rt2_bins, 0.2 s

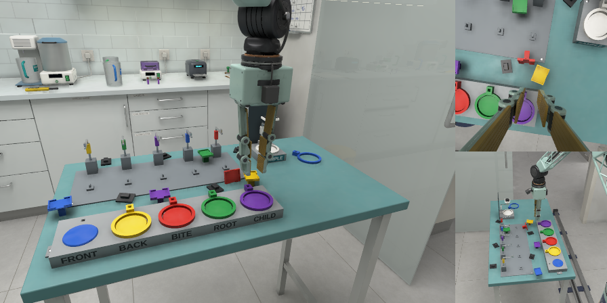R 425 -648 90, -1 1 -100, 1 -100 -1, 32. Base. Camera -153 -353 411, 85 -33 -41, -35 -94 2

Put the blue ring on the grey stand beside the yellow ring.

0 149 99 125 128 128 145 206 128 128 128
